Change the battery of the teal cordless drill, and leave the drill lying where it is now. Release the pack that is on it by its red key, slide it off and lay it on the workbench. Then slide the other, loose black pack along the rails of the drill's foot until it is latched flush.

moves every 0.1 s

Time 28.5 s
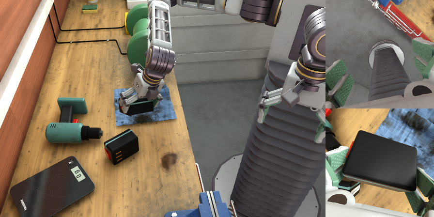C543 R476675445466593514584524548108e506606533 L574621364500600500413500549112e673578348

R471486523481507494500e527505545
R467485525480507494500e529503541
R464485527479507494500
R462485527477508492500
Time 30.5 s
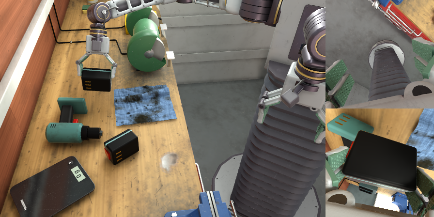C543 R438666473492583445599512504108e528615559 L573621364500600500413500549112e673578348

Re497488499
R502496500e494486497
Re496487498
Re496488498
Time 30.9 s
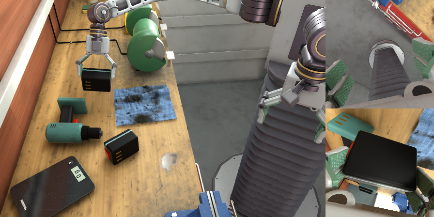C543 R438666473491583445599513504108e527610560 L573621364500600500413500549112e673578348

Re497488498
Re495490496
Re495487497
R503499501
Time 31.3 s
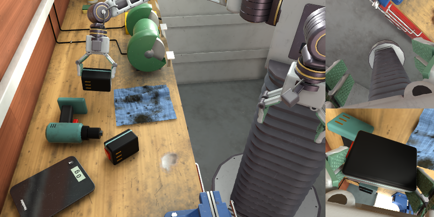C543 R438666473491583445599513503108e527604560 L574621364500600500413500549112e673578347

hold
hold
hold
R497496504497500498500
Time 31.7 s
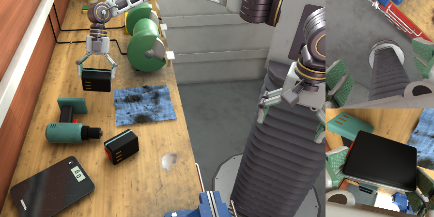C543 R438666473491583445599513503108e527604560 L573621364500600500413500549112e673578348

R492497508494501496500
R484500514490503494500
R479506517488504492500
R483521514490503494500
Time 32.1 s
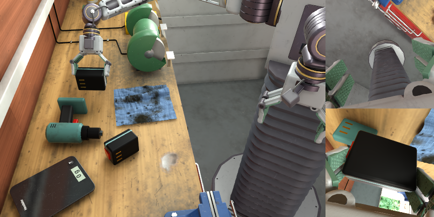C543 R430669479498574433600502499108e524607557 L573621364500600500413500549112e673578348

R491536507495502497500
R495538501498501499500
R497531496
R498521495
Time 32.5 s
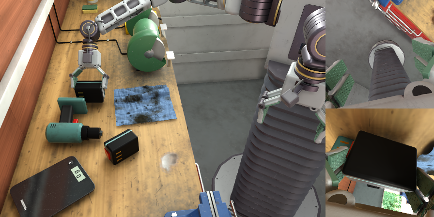C543 R427686478498572430600500498108e518609551 L573621364500600500413500549112e673578347

R499512497
R500503499
hold
hold
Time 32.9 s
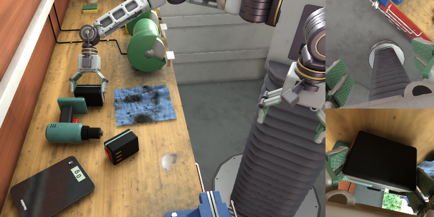C543 R426688477498572431600500498108e516609549 L573621364500600500413500549112e673578347

hold
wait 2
R503496500
hold
hold
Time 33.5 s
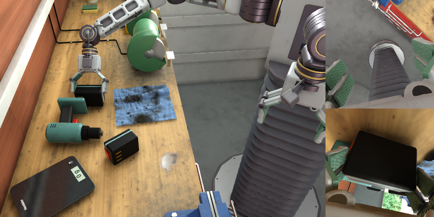C543 R426688477498572431600500498108e516609549 L573621364500600500413500549112e673578347

hold
R500499498
R496503496
R490504496
R485502497500501499500
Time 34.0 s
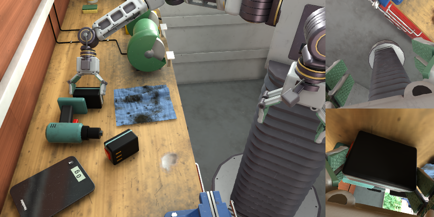C543 R424691476498572431600500498108e513609545 L574621364500600500413500549112e673578347

R481499498
R481498499
R484498499
R488498499
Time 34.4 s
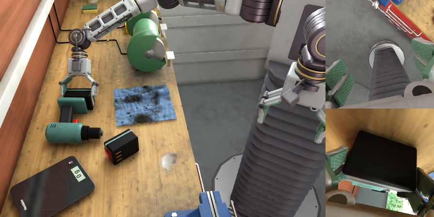C543 R416691475498572430600500497108e507608535 L573621364500600500413500549112e673578347

R491498498
R493499497
R494499497500499500500
R495499497500498499500
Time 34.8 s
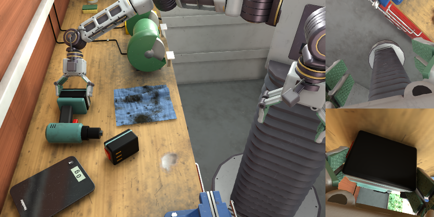C543 R411691475498572431600500498108e503608528 L574621364500600500413500549112e673578348

R495499498500498499500e490507474
R496500498500499499500e491510478
R498500498
R501500499
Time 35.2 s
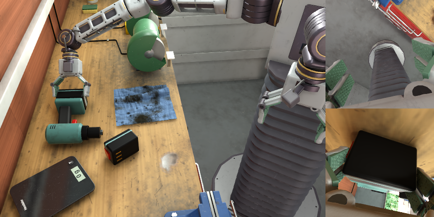C543 R408690474502572431600501503108e500610521 L574621364500600500413500549112e673578348

hold
hold
R502496500500500500500
hold
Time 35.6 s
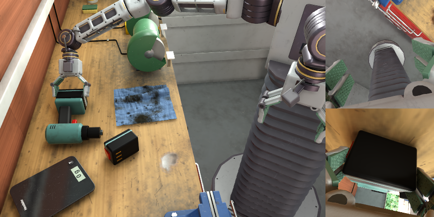C543 R408690474501572431600501503108e500610521 L574621364500600500413500549112e673578348

hold
hold
hold
R503495501500500500500
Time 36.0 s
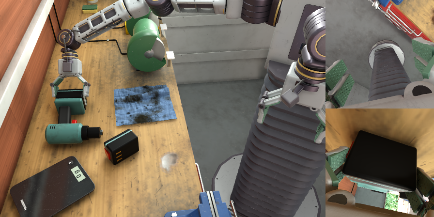C543 R408690474502572431600501504108e500610521 L573621364500600500413500549112e673578347

hold
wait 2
R503497500500500500510
hold
hold
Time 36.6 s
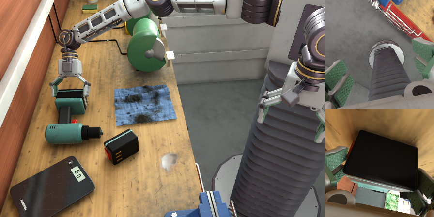C543 R408690474502572431600500503112e500610520 L574621364500600500413500549112e673578347

hold
R504498501
R505500501500501500500
R508501501500502499500
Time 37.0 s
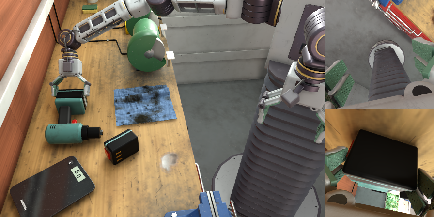C543 R408690474501572431600501502112e501610521 L573621364500600500413500549112e673578348

R510502502
R511501502500500499500
hold
hold
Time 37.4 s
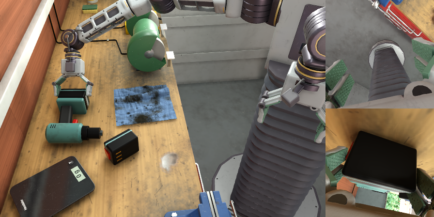C543 R410691475500572431600501501112e502609525 L574621364500600500413500549112e673578348

hold
R505495502
R504491507
R503485513
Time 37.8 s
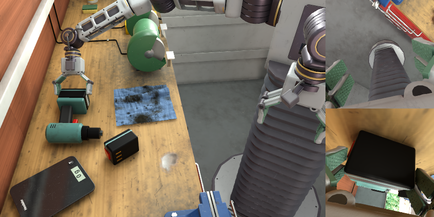C543 R410689476501572431600500502112e503608526 L573621363500600500413500549112e673578347

R503480518
R503471518
R502465514501500501500
R503474501507500502500
